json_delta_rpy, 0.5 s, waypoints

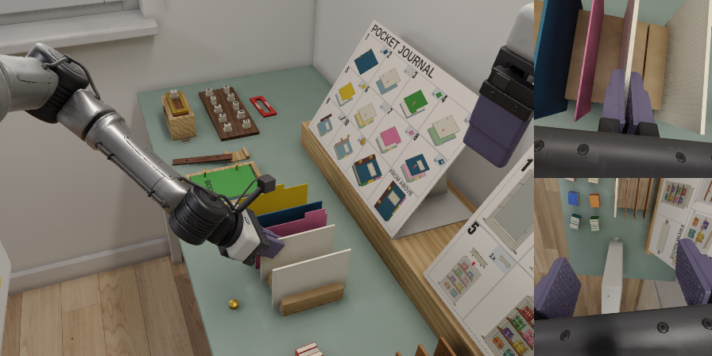R 544 33 543, -2 13 -99, 95 30 2, 94. L 425 364 99, 74 2 -67, 3 -100 0, 3. Base. Camera 229 -244 768, 23 75 -62, 96 -30 0

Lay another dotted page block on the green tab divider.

{"left": {"position": {"x": -5.5, "y": 14.1, "z": 143.4}, "rotation": {"roll": 4.6, "pitch": 0.2, "yaw": 0.0}, "grip": 0.00}}
